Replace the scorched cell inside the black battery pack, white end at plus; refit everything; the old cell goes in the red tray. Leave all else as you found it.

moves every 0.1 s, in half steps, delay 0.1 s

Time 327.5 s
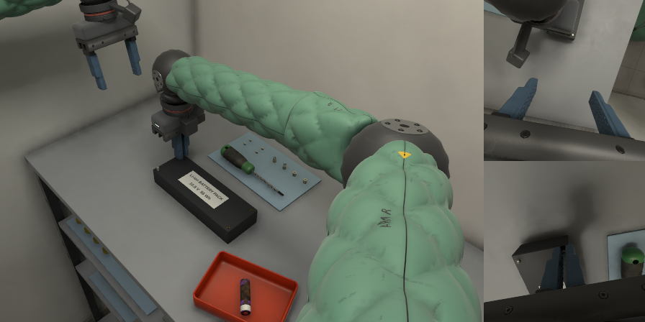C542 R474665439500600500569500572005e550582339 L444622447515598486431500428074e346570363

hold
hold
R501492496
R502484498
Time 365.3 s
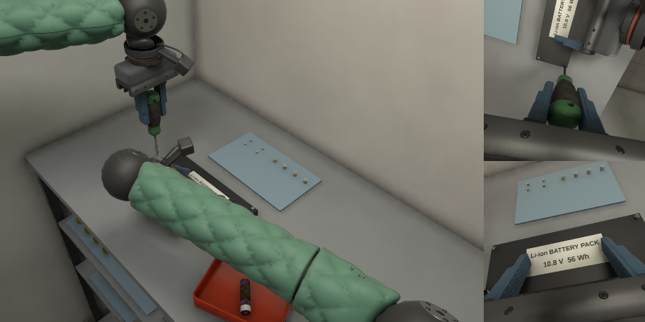C542 R489664413553565554572500430100e561626307 L463630427500600500442500419032e352569365

L500500500500384500500
L498498500502386500500e516522499
L498498500502386500500
L498498498500384500500e512518498
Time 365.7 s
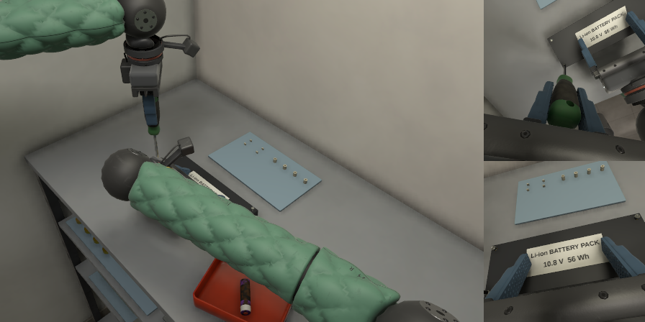C542 R489664413553565554572500430100e561626307 L463631427500600500518500402032e353572364

L498498498500384500500
L498496498500384500500
L498498498500388500500e513524495
L497500496500384500500
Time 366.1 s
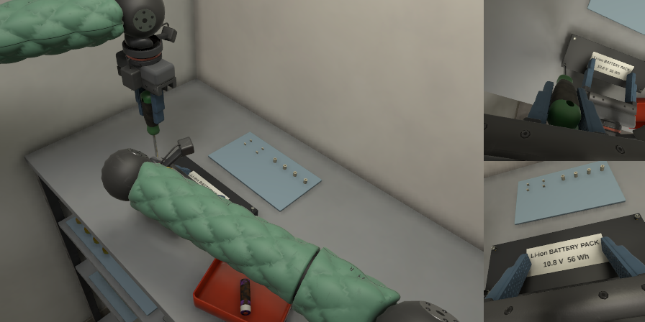C542 R489664413553565554572500430100e561626307 L462630427500600500584500446032e353576364

L497498496502384500500
L499500496502386500500e513526495
L499500496500386500500
L499498496500384500500
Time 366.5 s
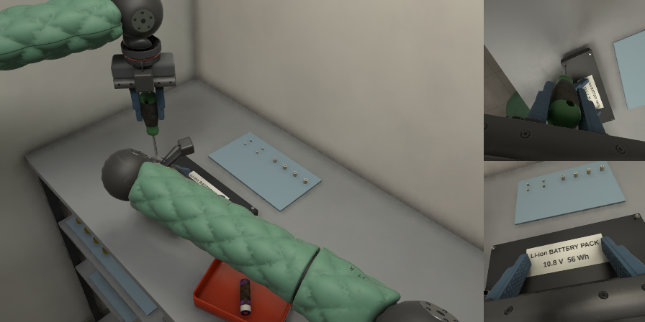C542 R489664413553565554572500430100e561626307 L462631427500600500597500525032e353581362

L499500496500384500500e517528495
L499500496500388500500
L499504496500394500500
L499510496502416500500
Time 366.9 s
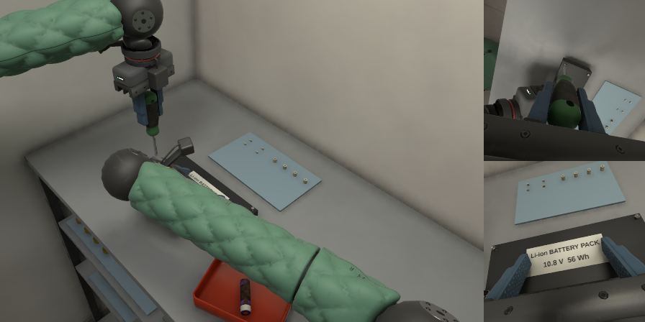C542 R489664413553565554572500430100e561626307 L462631426500600499549500587032e354586361

L499512496502490502500e512506500
L500510500500566502500e507484507
L498510502500608502500e506474511
L498510502500620500500e504476509
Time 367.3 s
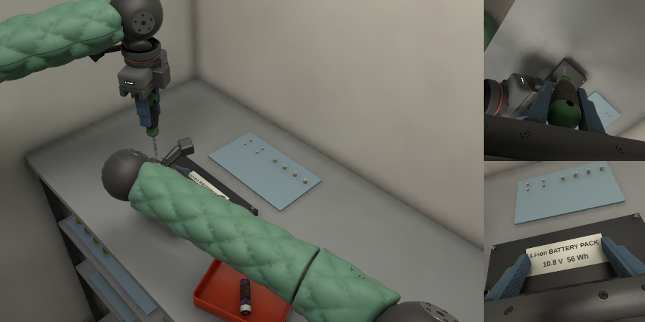C542 R489664413553565554572500430100e561626307 L462631426500600500536500593032e354587360

L498510502500622500500e506478509
L500510500500618502500e510480508
L502510500502622502500e510480508
L502510500502620500500e507482507
